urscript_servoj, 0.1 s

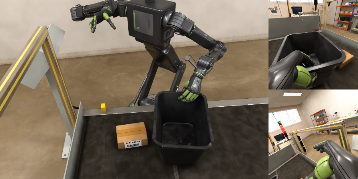R joints 89 41 -61 143 -143 86 -46, 412 -17 494, 44 79 -44, 90 -37 24, 96, tips 15 -12 123, 21 106 124, 4 106 125, -13 107 122, -28 104 102. L joints -41 42 49 124 65 -51 39, 354 453 193, 40 -43 -81, -82 -57 -10, 0, tips 17 -45 120, 22 -58 124, 4 -59 124, -12 -60 122, -27 -60 109. Torso joints 434. Camera 1167 871 1012, -56 -52 -64, -64 76 -6
servoj([1.5594, 0.7096, -1.0650, 2.5014, -2.4925, 1.4929, -0.8025]) # right
rq_move(0) # right
set_thumb([0.015, -0.012, 0.123]) # right
set_index([0.021, 0.106, 0.124]) # right
set_middle([0.004, 0.106, 0.125]) # right
set_ring([-0.013, 0.107, 0.122]) # right
set_little([-0.028, 0.104, 0.102]) # right
servoj([-0.7210, 0.7389, 0.8497, 2.1625, 1.1270, -0.8953, 0.6832]) # left
rq_move(255) # left
set_thumb([0.017, -0.045, 0.120]) # left
set_index([0.022, -0.058, 0.124]) # left
set_middle([0.004, -0.059, 0.124]) # left
set_ring([-0.012, -0.060, 0.122]) # left
set_little([-0.027, -0.060, 0.109]) # left
set_torso([0.434])

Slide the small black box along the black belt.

servoj([1.5604, 0.7075, -1.0654, 2.5009, -2.4921, 1.4947, -0.8022]) # right
servoj([-0.8189, 0.6601, 0.9395, 2.2278, 1.2456, -0.9179, 0.5682]) # left
set_thumb([0.020, -0.069, 0.106]) # left
set_index([0.020, -0.038, 0.115]) # left
set_middle([0.005, -0.052, 0.120]) # left
set_ring([-0.012, -0.055, 0.120]) # left
set_little([-0.027, -0.058, 0.109]) # left
